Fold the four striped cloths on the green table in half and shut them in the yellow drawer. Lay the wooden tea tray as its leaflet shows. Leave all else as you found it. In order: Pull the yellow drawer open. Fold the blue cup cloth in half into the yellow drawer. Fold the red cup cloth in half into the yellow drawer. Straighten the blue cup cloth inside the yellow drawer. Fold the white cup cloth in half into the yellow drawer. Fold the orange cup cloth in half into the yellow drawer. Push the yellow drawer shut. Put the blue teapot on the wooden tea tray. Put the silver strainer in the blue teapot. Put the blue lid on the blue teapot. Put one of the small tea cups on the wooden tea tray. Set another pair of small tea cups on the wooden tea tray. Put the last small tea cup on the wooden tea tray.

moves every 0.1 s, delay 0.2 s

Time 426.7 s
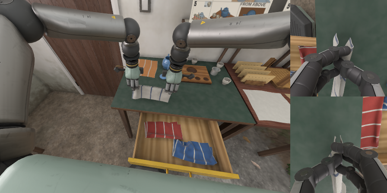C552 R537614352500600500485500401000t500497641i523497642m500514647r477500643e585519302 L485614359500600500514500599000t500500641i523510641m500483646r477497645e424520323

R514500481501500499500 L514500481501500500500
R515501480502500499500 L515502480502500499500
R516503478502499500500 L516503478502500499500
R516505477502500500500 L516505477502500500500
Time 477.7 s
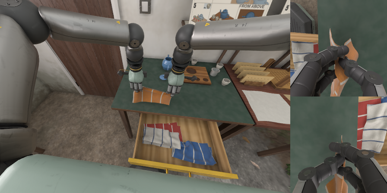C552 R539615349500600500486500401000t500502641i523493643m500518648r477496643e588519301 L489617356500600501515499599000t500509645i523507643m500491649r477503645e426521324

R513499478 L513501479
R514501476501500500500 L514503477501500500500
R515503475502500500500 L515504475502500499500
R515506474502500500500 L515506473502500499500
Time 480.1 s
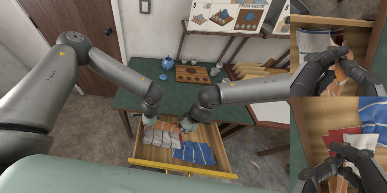C552 R555647311503599517486517403000t500502641i523493643m500518648r477496643e614537290 L505651320502598517514483597000t500509645i523507643m500491649r477503644e445542330

R497506485 L498506486
R497507486e500512502 L498506486
R497507486e503518500 L497506487
R498507486 L497506487
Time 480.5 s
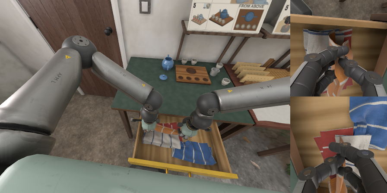C552 R554651305503599517486517403000t500502641i523493643m500518648r477496643e614541291 L505655314503598517514482597000t500509645i523507643m500491649r477503644e447545330

R498507486 L498506487
R498507486 L498506487
R498507486 L497506488
R498508487 L497507488
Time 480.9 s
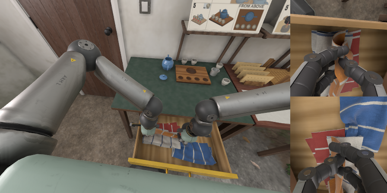C552 R553654299503599517486517403000t500502641i523493643m500518648r477496643e614547292 L504658309503598517514482597000t500509645i523507643m500491649r477503644e450548330

R498508488 L498507488
R498508488 L498507489
R498507488 L498506489
R498508489 L498506489
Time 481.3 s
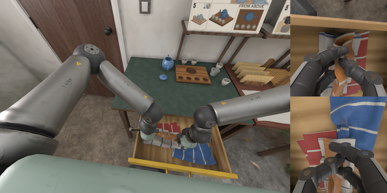C552 R552658294503599517486517403000t500502641i523493643m500518648r477496643e613550293 L503661304502598517514483597000t500509645i523507643m500491649r477503644e452551330

R498508490 L498507489
R498508490 L498507490
R498507490e500513499 L498506490
R498507490e501516497 L498506490
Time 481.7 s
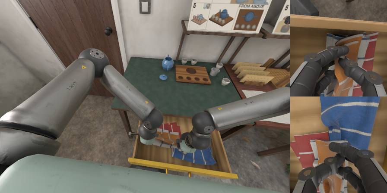C552 R552662290503599517486517403000t500502641i523493643m500518648r477496643e612555294 L502664300503598517514483597000t500509645i523507643m500491649r477503644e455554330

R498507490e503516497 L498506490
R498507491e501513498 L498505490
R498507491 L498505490
R498506491 L498506491
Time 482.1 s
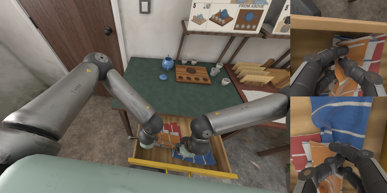C552 R551665286503599517486517403000t500502641i523493643m500518648r477496643e612561293 L502667296503598517514482597000t500509645i523507643m500491649r477503644e457557329

R498505492 L498505491
R499502495 L498503494
hold
hold
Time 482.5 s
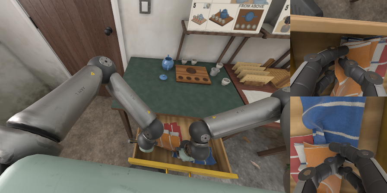C552 R551668283503599517486517403000t500502641i523493643m500518648r477496643e611565294 L501669292503598517514483597000t500509645i523507643m500491649r477503644e460560328

R499499499
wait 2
R498499500 L499499500
R497500501 L498499500
hold
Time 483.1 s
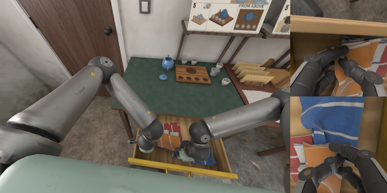C552 R551668283503599517486517403000t500502641i523493643m500518648r477496643e610565294 L501669292502598517514483597000t500509645i523507643m500491649r477503644e460561328

R498499500
L499500500
hold
hold
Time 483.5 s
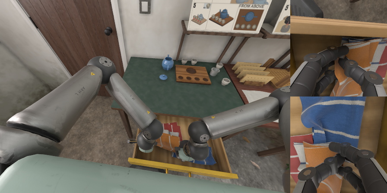C552 R550668283503599517486517403000t500502641i523493643m500518648r477496643e610565294 L501669292503598517514483597000t500509645i523507643m500491649r477503644e460561328

hold
L499499498
R500499499501500500500t500502498i500505501m500489496r500504501 Lt500490494i500495501m500511495r500498500
R500499498t500490502i500515503m500495498r500514503 L499499497t500501498i500484503m500500497r500488502
R499500497t500480504i500519503m500500499r500520504 L499499496t500510500i500478504m500492498r500482502
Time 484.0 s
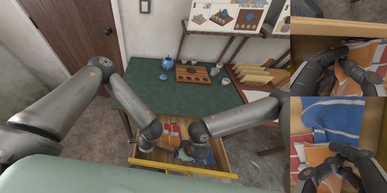C552 R550668283503598517486517403000t500502641i523493643m500518648r477496643e610565294 L501669292503598517514483597000t500509645i523507643m500491649r477503644e459561328

R499499497499500500500t500479504i500520503r500519503 L499499495t500512500i500481503m500490498r500481502
R499498498498500501500m500504500 L499499495t500512501i500486502m500490499
R499498498498500501500t500492501i500508501m500502500 L499498495499501500500t500506501m500495500
R499498497498500500500 L499497495498500500500t500502500i500496500r500498500e499496500
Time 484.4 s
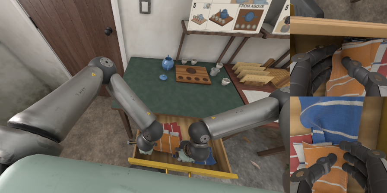C552 R550668282502599517486517402013t500485644i523512646m500516647r477514646e610565294 L501669291503598517514483597014t500516645i523488646m500485647r477486646e460561328

R498497497497500500500 L499495495498500500500
R498495498496500500500i500501500 L498494495498500500500
R499491499495500500500 L499491495497500500500
R500488499495500501500 L499488496496500501500
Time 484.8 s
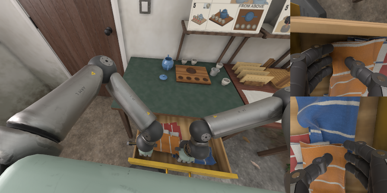C552 R550667281502599512486512402020t500480645i523518647m500518646r477518647e611564293 L500668289502599515515485598021t500520645i523482647m500481647r477482647e461560328

R500487501496500501500 L499486498495500501500
R500485503496500500500 L500484500495500501500
R500483505495500500500 L499482502495500500500
R500482507495500500500 L499481503495500500500
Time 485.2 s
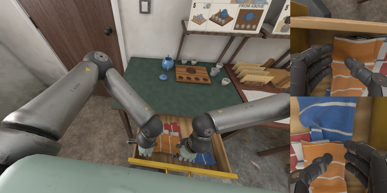C552 R550662282500600506486506401020t500480645i523518647m500518646r477518647e613560292 L500663288501600508515491599020t500520645i523482647m500481647r477482647e457556329

R501482510 L499480507
R502482512 L500481510498500500500
R504483514 L500482515
R505484516e507484493 L500484519499500500500
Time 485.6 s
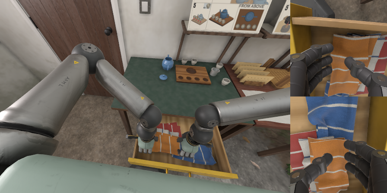C552 R551654286500600500486500401020t500480645i523518647m500518646r477518647e616551290 L500653291501600503515497599020t500520645i523482647m500481647r477482647e450548330

R506485517e506484493 L500485522499500501500
R506488517 L499488523499500501500
R506491517 L499491522499500500500
R505493514 L499494519
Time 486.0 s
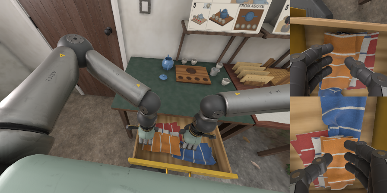C552 R553648293500600500486500401020t500480645i523518647m500518646r477518647e618546288 L501648299500600501515499599020t500520645i523482647m500481647r477482647e445544330

R502495508 L500496512
hold
hold
hold
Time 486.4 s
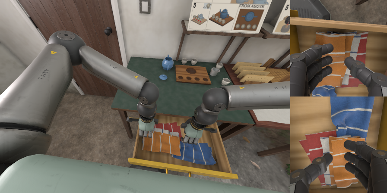C552 R555646298500600500486500401020t500480645i523518647m500518646r477518647e620543286 L501646306500600500515500599020t500520645i523482647m500481647r477482647e440541330

hold
hold
B497495500
B492486500
B487475500
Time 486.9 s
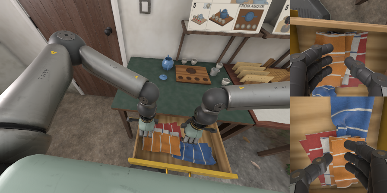C552 R555646298500600500486500401020t500480645i523518647m500518646r477518647e620543286 L501646306500600500515500599020t500520645i523482647m500481647r477482647e440541330

B482466500
B478457500
R502500499 B474451500
B472446500
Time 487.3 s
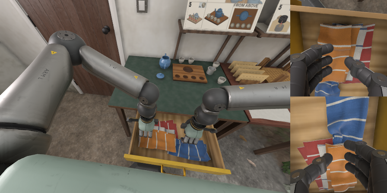C552 R556645297501600500486500401020t500480645i523518647m500518646r477518647e621543285 L501646305500600500515500599020t500520645i523482647m500481647r477482647e441541330

B470444500
B469442500
B469443500
B471444500
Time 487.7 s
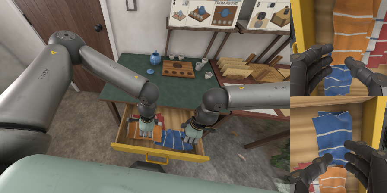C552 R555646298500600500486500401020t500480645i523518647m500518646r477518647e622543284 L501646306500600500515500599020t500520645i523482647m500481647r477482647e443541328

B473448500
B476455500
R498499500 B480463500
B484471500
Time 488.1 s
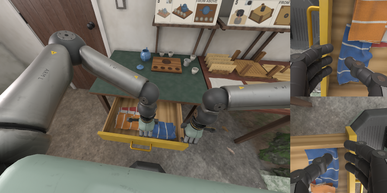C552 R555646298500600501486501401020t500480645i523518647m500518646r477518647e619544287 L501646306500600500515500599020t500520645i523482647m500481647r477482647e440541331

B489480500
B495490500
hold
hold
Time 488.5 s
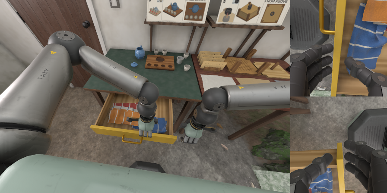C552 R555646298500600501486501401020t500480645i523518647m500518646r477518647e619543287 L500646306500600500515500599020t500520645i523482647m500481647r477482647e439542331

hold
hold
hold
hold
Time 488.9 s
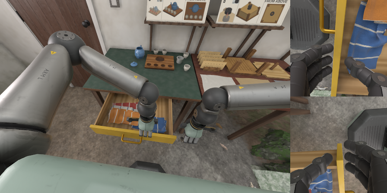C552 R555646298500600500486500401020t500480645i523518647m500518646r477518647e620543286 L501646306500600500515500599020t500520645i523482647m500481647r477482647e440541330

hold
hold
L493500494501500500500t500498500i500502500m500502500r500503500
L487500489502500500500t500495500i500505500m500505500r500505500
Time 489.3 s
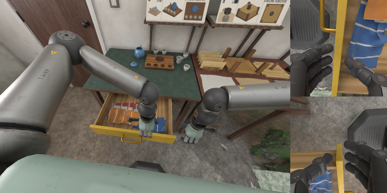C552 R555646298500600500486500401020t500480645i523518647m500518646r477518647e620543286 L501646306500600500515500599020t500520645i523482647m500481647r477482647e440541330

L483501486503500499500m500505500r500505500
L482502486504500499500t500495500i500505500m500505500r500506500
L481504485504500499500t500495500i500505500m500505500r500506500
L481505485503500500500t500495500i500505500m500505500r500506500
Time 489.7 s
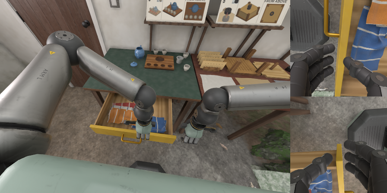C552 R555646298500600500486500401020t500480645i523518647m500518646r477518647e620543286 L496646302501600503515497599014t500517645i523485647m500485647r477486647e438542330

L481507485504500500500t500495500i500505500m500505500r500506500
L482508486505500499500t500495500i500505500m500505500r500506500
L483509487504500499500t500495500i500505500m500505500
L484511488504500500500t500495500i500504500m500505500
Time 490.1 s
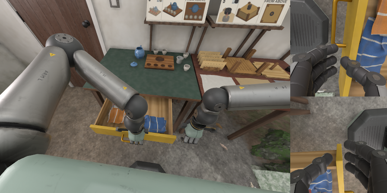C552 R555646298500600500486500401020t500480645i523518647m500518646r477518647e620543286 L488648296502600509515491599004t500511645i523491647m500490647r477492647e437544331

L485515489505500500500t500497499i500502499m500502499r500503499
L486519490506500500500t500493497i500504498m500505498r500504498e517517501
L488522491507500499500t500497498i500502499m500504498r500501499e525515501
L489524492506500499500t500497499e527514499
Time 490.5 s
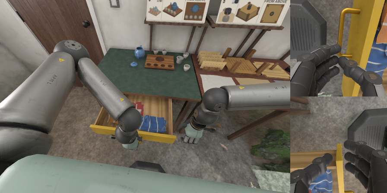C552 R555646298500600500486500401020t500480645i523518647m500518646r477518647e620543286 L482654292503599515515484598000t500508645i523495647m500493648r477496647e440549331

L492523495505500499500e521517498
L495522497505500500500e516522498
L497520498504500500500
L497519498504500500500
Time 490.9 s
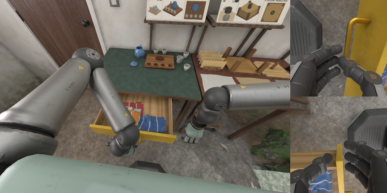C552 R555644298500600500485500401020t500480645i523518647m500518646r477518647e620542286 L477662289504597524514476596000t500507645i523497646m500493647r477498646e450555330

L498518499503500499500
L499514499503500499500
L499508499
hold
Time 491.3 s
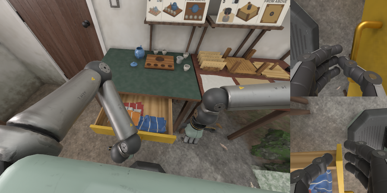C552 R555646298500600500486500401020t500480645i523518647m500518646r477518647e620544286 L476673289505596529514470594000t500507645i523497646m500493647r477497646e454566329

hold
L500499502
L500499505
L500499507
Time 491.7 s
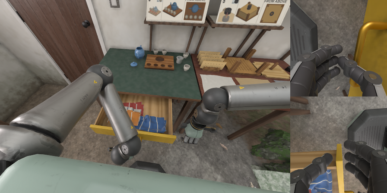C552 R555646298500600500486500401020t500480645i523518647m500518646r477518647e620543286 L476675289505595531514469594000t500507645i523497646m500493647r477497646e454568328

L501499508500499500500m500503499
L501500512t500496498i500502500m500506498r500502499
L502500515t500495496i500504498m500509496r500504498e476497503
L502500518t500498498i500503499m500510496e469500503
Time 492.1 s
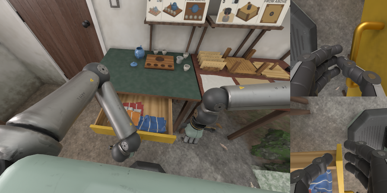C552 R555646298500600500486500401020t500480645i523518647m500518646r477518647e620544286 L477675291504595530514469594000t500504644i523497646m500491648r477497646e452567329

L502500521t500502500e470499501
L503500523i500501500e471499500
L503500523e468501500
L503500524t500506503e471499499
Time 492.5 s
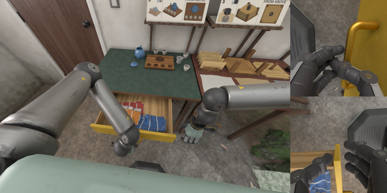C552 R555646298500600500486500401020t500480645i523518647m500518646r477518647e620544287 L478675297504595530514470594000t500494637i523500645m500486649r477501644e440567330

L503500525e478495499
L503500526e477497498
L503500527e474502496
L503500528t500506503m500514495e477500497
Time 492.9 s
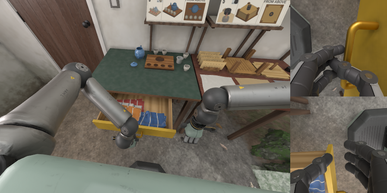C552 R555646298500600500486501401020t500480645i523518647m500518646r477518647e620544287 L479675304504595530514469594000t500494637i523501645m500486649r477501644e433567330

L503500528t500505503e484496498
L503500530
L503500530
L503500530t500505504m500515495
